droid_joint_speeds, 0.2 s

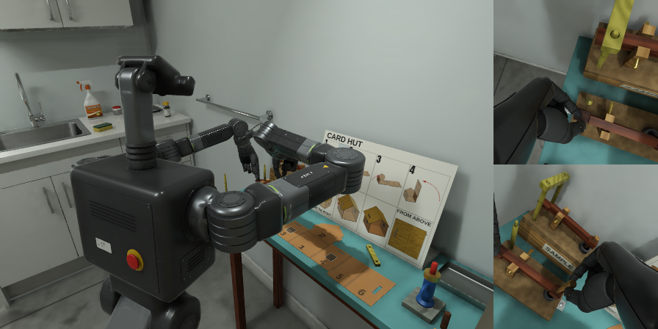R joints 99 29 -87 98 56 -89 87, 574 -97 119, 0 5 -100, 96 -29 -2, 3, tips 16 33 124, 16 58 126, 6 44 67, -10 42 60, -21 40 54. L joints 86 13 -65 55 72 -86 65, 626 39 68, -41 -45 -79, -80 -25 55, 0, tips 15 -38 124, 16 -56 125, 6 -44 75, -10 -40 66, -21 -39 59. Torso joints 210. Base. Camera -357 -504 623, 78 47 -41, 50 -87 -5

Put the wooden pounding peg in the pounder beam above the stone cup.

[0.02, -0.10, -0.04, -0.10, 0.01, -0.09, -0.07, 1.00, 0.000, 0.000, 0.000, 0.000, 0.000, 0.000, 0.000, 0.000, 0.000, 0.000, 0.000, 0.000, 0.000, 0.000, 0.000, 0.00, 0.00, 0.00, 0.00, 0.00, 0.00, 0.00, 1.00, 0.000, 0.000, 0.000, 0.000, 0.000, 0.000, 0.000, 0.000, 0.000, 0.000, 0.000, 0.000, 0.000, 0.000, 0.000, 0.000, 0.000, 0.000, 0.00]
